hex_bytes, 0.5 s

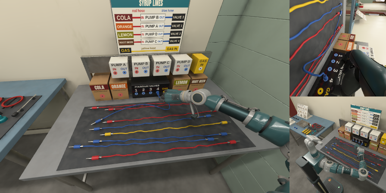R 140 450 503, -8 60 79, -99 0 -10, 17, tips 17 25 107, 17 69 108, 6 44 74, -10 40 66, -22 39 60. Base. Head -6 41. Camera 567, 0 66 75, 100 0 0

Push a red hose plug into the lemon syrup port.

7FF7F08107FE7F4805D2B8008008008008008008008008008008008008008008009C23BE800800800
